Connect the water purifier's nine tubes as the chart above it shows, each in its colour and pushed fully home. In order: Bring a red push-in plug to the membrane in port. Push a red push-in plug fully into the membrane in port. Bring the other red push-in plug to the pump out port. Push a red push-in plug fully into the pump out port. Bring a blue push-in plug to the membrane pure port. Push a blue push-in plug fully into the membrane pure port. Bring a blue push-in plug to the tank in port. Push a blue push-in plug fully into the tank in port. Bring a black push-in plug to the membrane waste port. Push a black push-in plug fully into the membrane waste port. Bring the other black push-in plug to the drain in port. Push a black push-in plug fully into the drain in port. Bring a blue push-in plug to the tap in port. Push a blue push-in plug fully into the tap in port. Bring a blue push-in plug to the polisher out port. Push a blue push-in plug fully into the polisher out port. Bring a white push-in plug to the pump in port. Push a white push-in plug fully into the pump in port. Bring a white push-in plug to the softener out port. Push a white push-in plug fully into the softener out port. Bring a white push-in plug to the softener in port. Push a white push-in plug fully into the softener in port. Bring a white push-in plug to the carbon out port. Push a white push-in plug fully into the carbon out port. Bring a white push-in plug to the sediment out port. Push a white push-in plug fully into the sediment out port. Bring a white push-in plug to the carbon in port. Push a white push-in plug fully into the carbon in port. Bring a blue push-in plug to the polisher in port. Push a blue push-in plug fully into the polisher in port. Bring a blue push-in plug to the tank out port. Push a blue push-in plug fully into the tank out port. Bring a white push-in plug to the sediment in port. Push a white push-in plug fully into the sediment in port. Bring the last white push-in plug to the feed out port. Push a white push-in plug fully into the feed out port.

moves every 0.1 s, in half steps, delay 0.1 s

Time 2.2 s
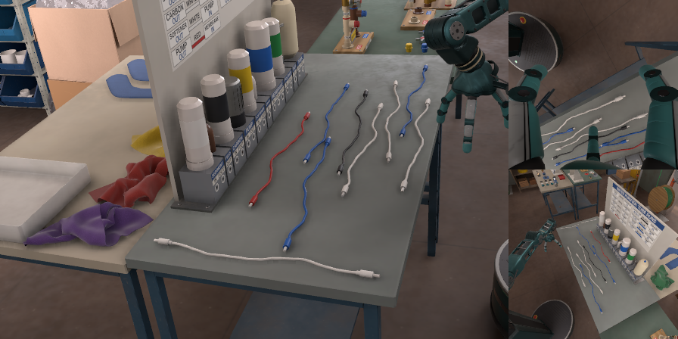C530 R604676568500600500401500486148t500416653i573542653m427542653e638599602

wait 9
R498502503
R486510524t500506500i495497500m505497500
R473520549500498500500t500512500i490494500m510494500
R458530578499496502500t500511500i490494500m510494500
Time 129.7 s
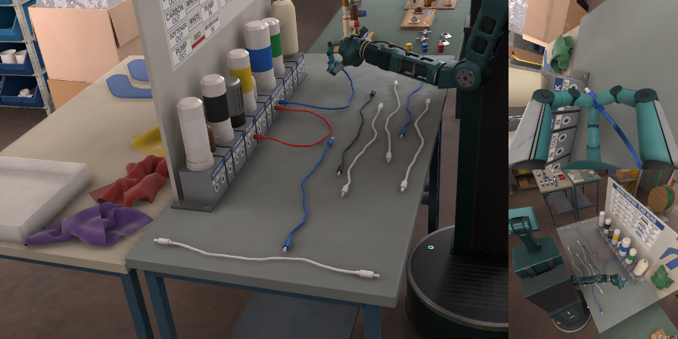C530 R542701749441554560537584461010t500491633i513507636m487507636e632685663

R493504496498486499500t500499502i482494484m518494484
R492506493497486498500i482494484m518494484
R488500493499482497500i482494485m518494485
R479496485498470492500i482494485m518494485
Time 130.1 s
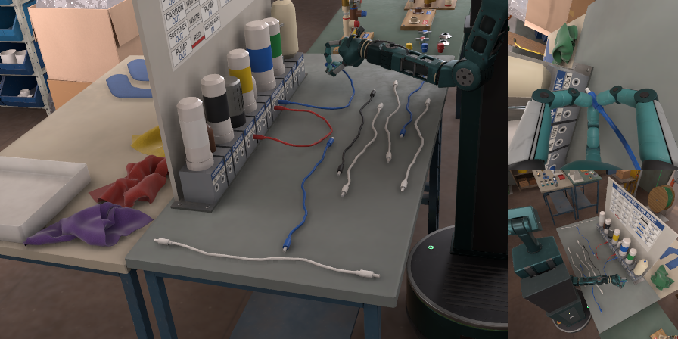C530 R540701747435554553541584465010t500489635i513507635m487507636e633685664

R469502477494460487500t500501500i481494484m518494484
R460514481490458482500i482494485m519494484
R449520488490462482500i482494485m518494485
R447522499493476489500i481494484m519494484
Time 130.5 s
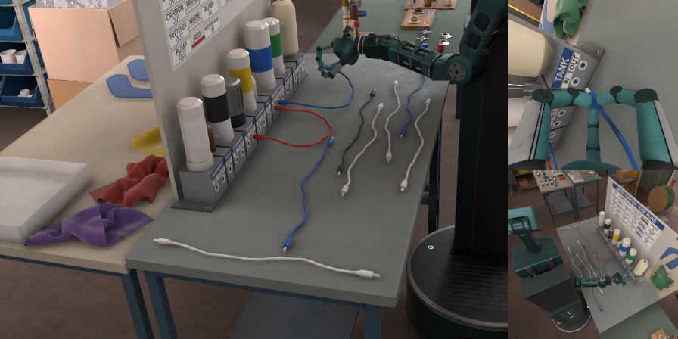C530 R533703743429563532558578475010t500489635i513507635m487507635e629683670

R455518506496490495500i481493483m519494483
R474510505t500502500i481493484m519494484
Ri481494484m519494484
Ri481494484m519494484
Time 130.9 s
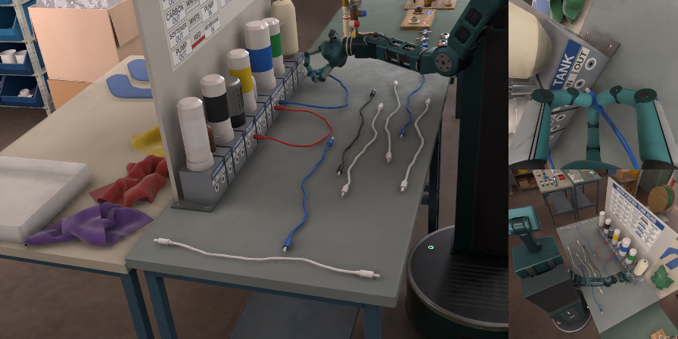C530 R525706743430567525563575477010t500489635i513507635m487507635e622678677

Ri481494484m519494484
R500500500i481494484m519494484
Ri481494484m519494484
R498502499i481494484m519494484
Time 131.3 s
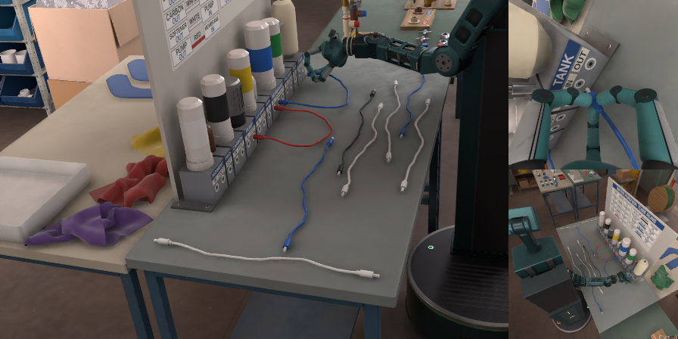C530 R525706743430566525563575477010t500489635i513507635m487507635e622678677

Ri481494484m519494484
R500500500i481494485m519494484
Ri481494485m519494484
Ri481494485m519494484
Rt500501500i481494485m519495484
R497498501502498504500i481494485m519495484
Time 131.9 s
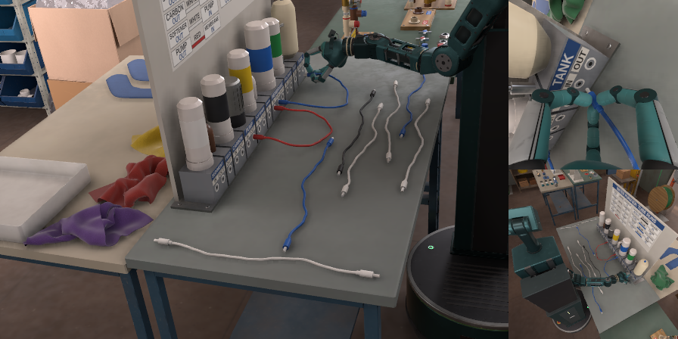C530 R525707743430566525563575477010t500489635i513507635m487507635e622678677

R495496501504498509500i481495485m519495484
R491496504503498514500i481495485m519495484
R488496505505498515500i481495484m519495484
R490496506506498510500i481495484m519495484
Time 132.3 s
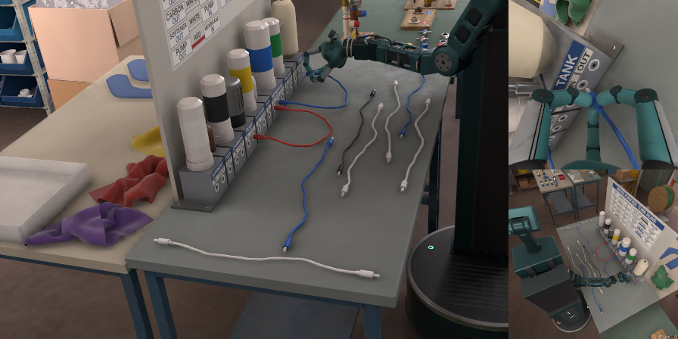C530 R523706744426562525558579480011t500489635i513507635m487507635e622678678

Ri481495484m519495484
Ri481495484m519495484
R499500502499500502500i481495484m519495484
R497500501i481495484m519495484
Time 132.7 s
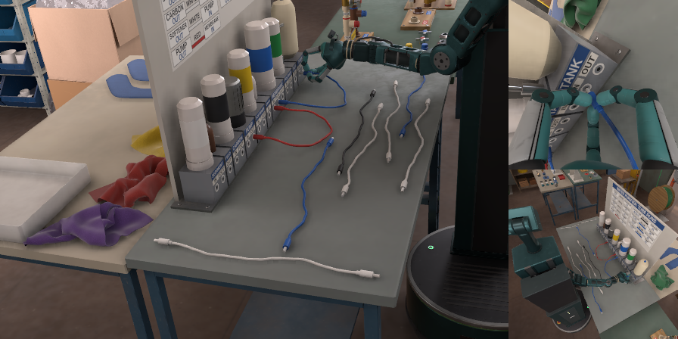C530 R522705744423558526555582482011t500489635i513507635m487507635e621677679

R495500501i481495484m519495484
R495500501i481495484m519495484
R495500501i481495484m519495484
Ri481495484m519495484
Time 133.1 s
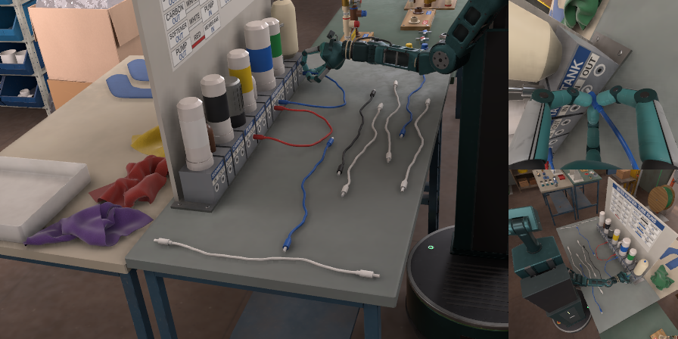C530 R521706745422557526554582482011t500489635i513507635m487507635e620677679

Ri480495484m520495484
Ri480494484m520495484
Ri480495484m520495484
Ri480495484m520495484
R495500501501502503500i480495484m520495484
R488500505503504507500i480495484m520495484
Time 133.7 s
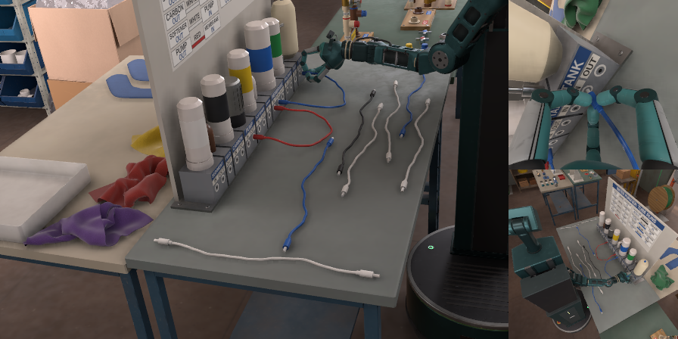C530 R521705745422557526554582482011t500489635i513507635m487507635e620677680

R486500503503504507500i480495484m520495484
Ri480495484m520495484
R493498503501500503500i480495484m520495484
Ri480494483m520495483
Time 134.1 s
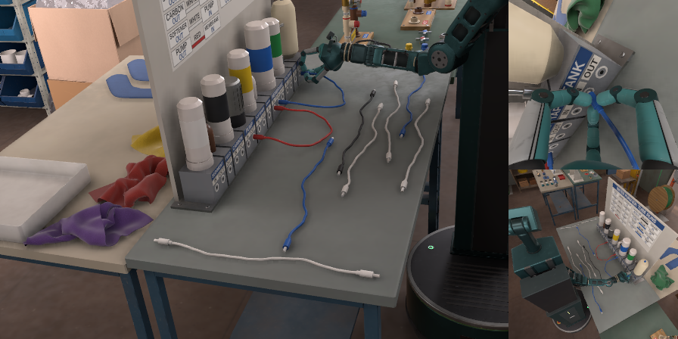C530 R519706745421554528551584482011t500488635i513507635m487507635e619676679

Ri480494483m521495483
Rt500502500i481493484m519493484
Rt500501500i490497494m510497494
R496500502t500499500i499500500m501500500
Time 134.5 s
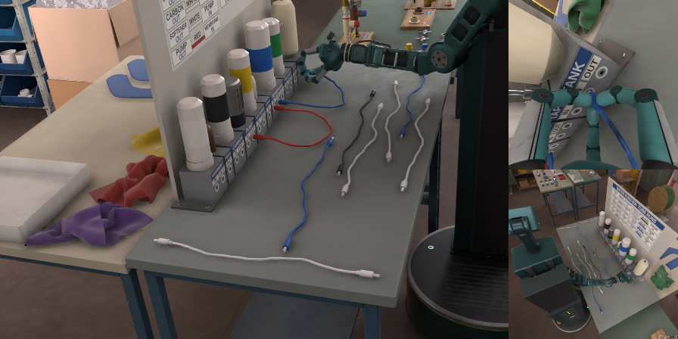C530 R519706745420554528550584482011t500488635i513507635m487507635e619676680

R498500503i501500500m499500500
Rt500498500i502501500m499501500
Rt500497500i502501500m498501500
Rt500496500i503502500m498501500
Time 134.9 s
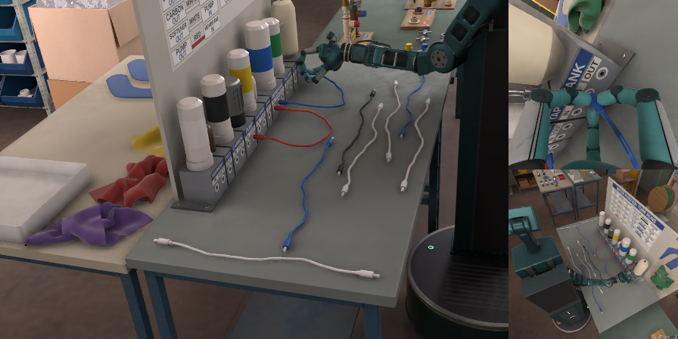C530 R519705746420553528550585482014t500487635i514508635m485508635e619676680

Rt500496500m497502500
Ri501501500
R503500499t500496501
R508500495501500503500m501500500
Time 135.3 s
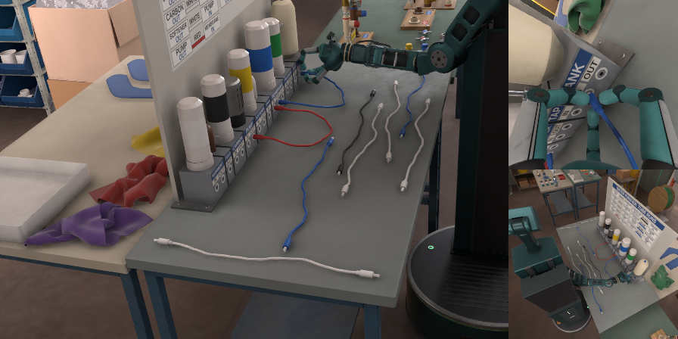C530 R519706746420553528550585482020t500484635i516509635m483510635e619676680

R513500494501500505500
R516500493501500505500t500498500
R514502497502500504500t500499501i501500501m500500501
hold
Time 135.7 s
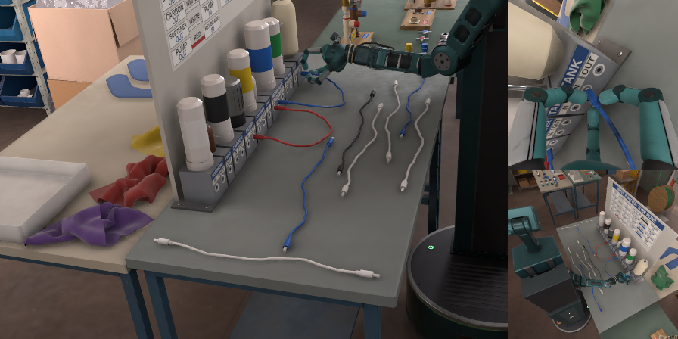C530 R522706744419551529548586483022t500481635i516509635m483510635e621678678

hold
hold
hold
Rt500505500i496498500m504498500
hold
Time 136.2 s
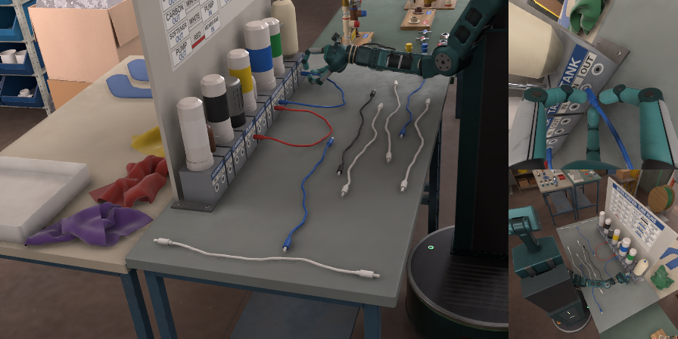C530 R522706745418550529547587483023t500480636i517510636m483510636e622678678

Rt500505500m504498500
Rt500504500i496498500m504498500
Rt500504500i496498500m504498500
Rt500504500m501500500
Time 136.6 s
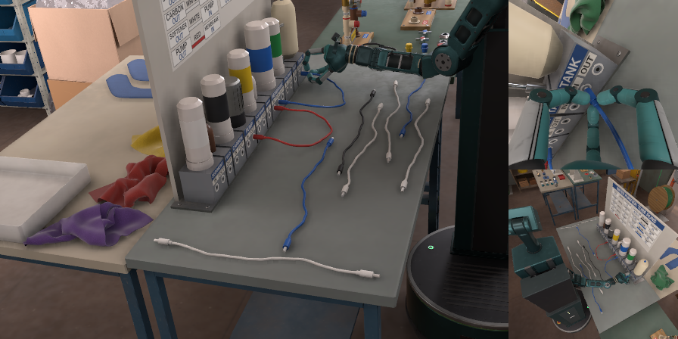C530 R522706745418550529547587483014t500486636i513508636m486508636e622678678

Rt500501499i498499499m503498498
Rt500506495i491495493m510494492
Rt500509492i486492488m516491487
Rt500510492i486492488
Rt500510493i486492488m517490486
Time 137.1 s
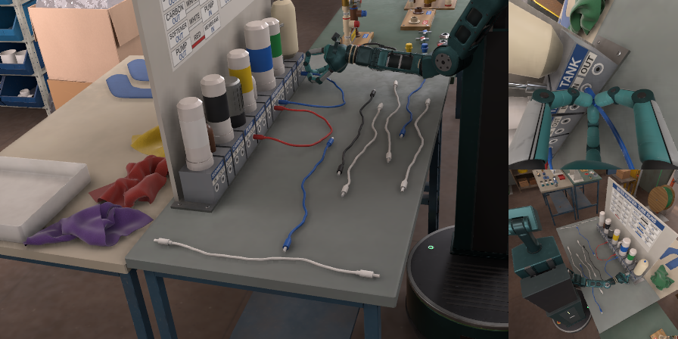C530 R522706744418550529547587483008t500490635i510506635m488507637e622678678

Ri485492488
Rt500510494m518490485
Rt500511493i484491486m519489483
R495500501t500512492i482490484m520488481
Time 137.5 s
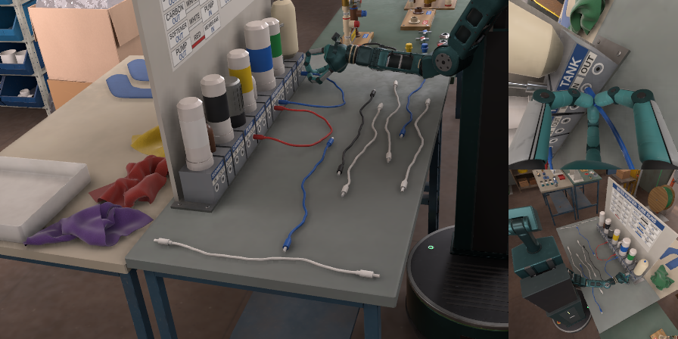C530 R522706744418550529547587484007t500491634i510506636m488507637e622678678

R491500504i481489483m521488480
R485500505i482489484m521488481
R482500508
R476500509
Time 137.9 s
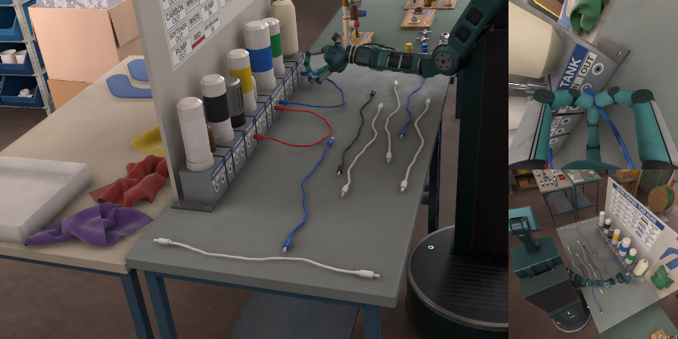C530 R522706744418550529547587483007t500491633i510506636m488507637e621678678

R473500510500500500500
R472500509
Rt500512493i480488483m522487479
R474500508t500513491i478487481m524486476
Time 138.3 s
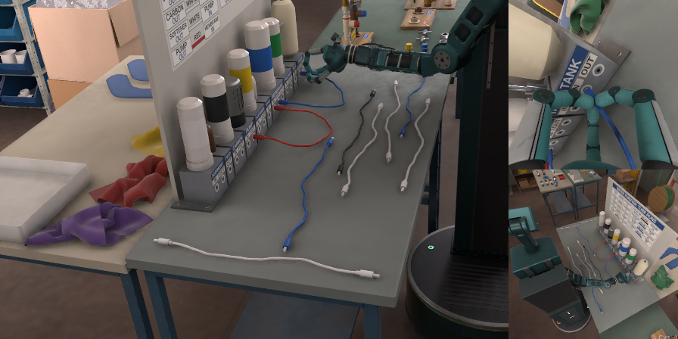C530 R522706745418550529547587483007t500492632i511506634m488507637e620677679

Rt500514491i477487480m525486475
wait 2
R481500505
R483500501
R477500503
R471500506
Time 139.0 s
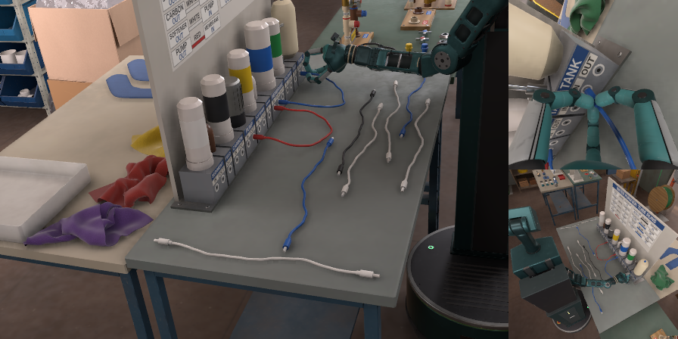C530 R522706745418550529547587483007t500492632i511506634m488507638e621677679

R471500506
R474502505
hold
hold
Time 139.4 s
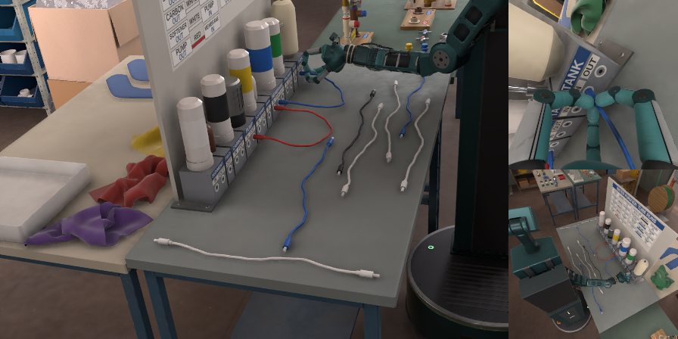C530 R521705745418550529547587483007t500492632i511506634m488507638e620676679

R498496496t500512492i479488482m523486477
R518488490500500500500t500504498i488493492m514492487
R535474488498508499500t500491504i502501500m500500496
R554458488498520499500t500487505i507504501m495503498
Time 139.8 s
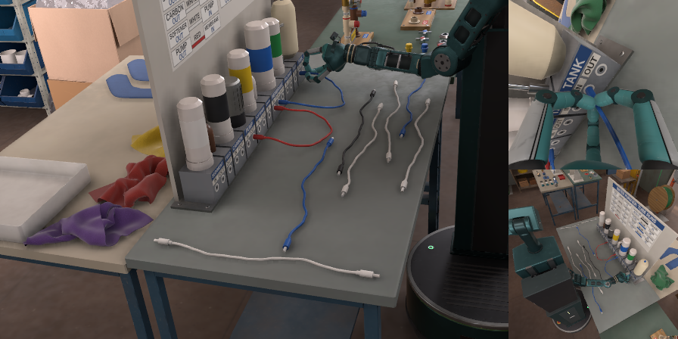C530 R522705744419551529547586482003t500494632i510506636m489506637e622678678

R549454496496538502500t500487505i508505501m493504500
R529470506492552502500t500493502i507504502m494504502
R511490509491550499500i502501501
R507502504493538496500
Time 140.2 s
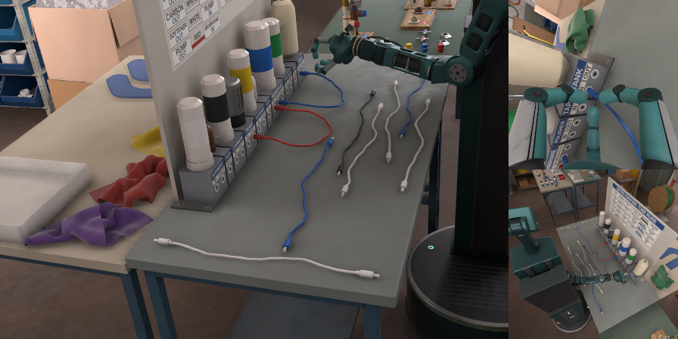C530 R531697745430552549539586466022t500481636i517510636m484509636e628683668

R510504499493530496500
R515498498493528496500
R523496493490536497500
R534500485487552495500
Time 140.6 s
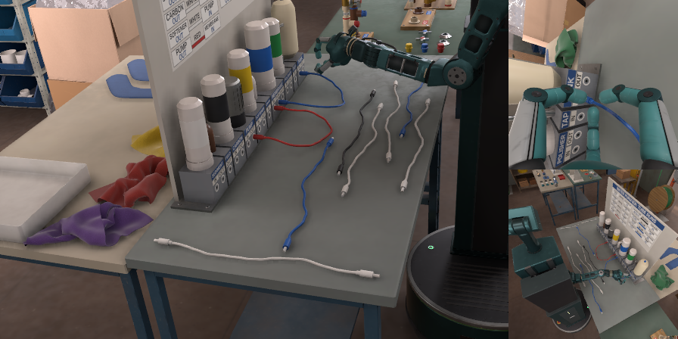C530 R533698745442556560533583455022t500481636i516509637m483510636e626683665

R547504477484560493500
R560504466480562490500
R572504457477564491500
R581504450477564491500
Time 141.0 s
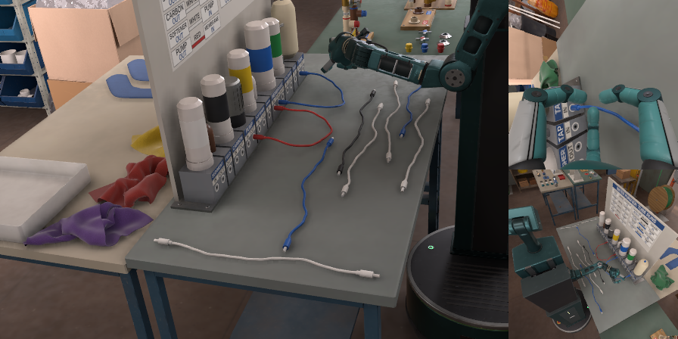C530 R545699740476567570511574433022t500481636i516509637m483510636e622682661

R582506444477562491500
R582508440476562490500
R573506443477556491500
R558504453482544494500
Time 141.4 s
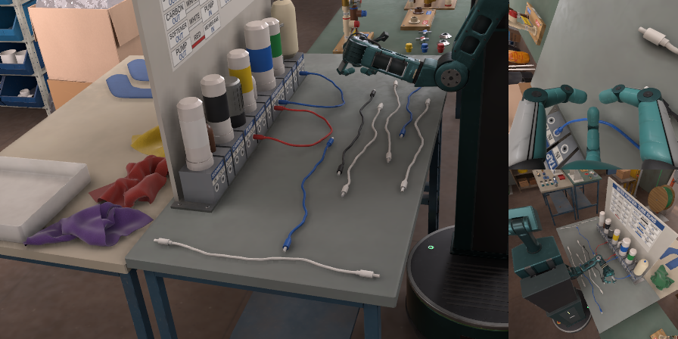C530 R562700729506577563485563424022t500481636i516509637m483510636e617681659

R539504470489528496500
R517502487
hold
hold
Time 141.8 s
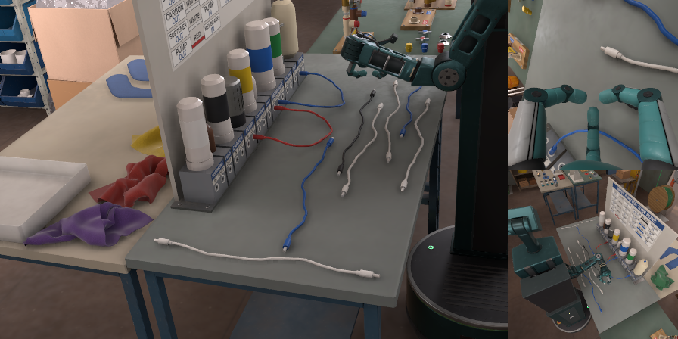C530 R571701722520582554470557424022t500481636i516509637m483510636e615680659

hold
hold
R502500501
R503500502
hold
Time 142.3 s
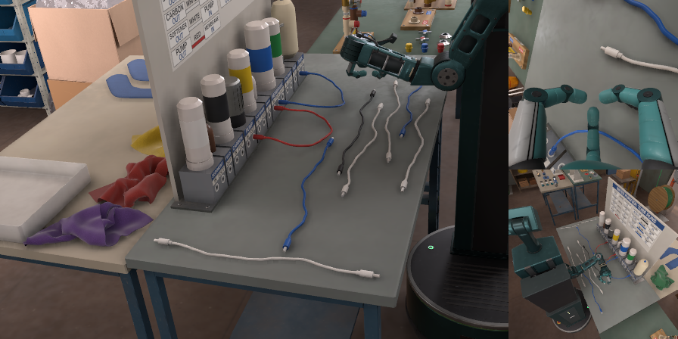C530 R571701722521582553470557424022t500481636i516509637m483510636e615680659

hold
hold
B504500500
B517500497
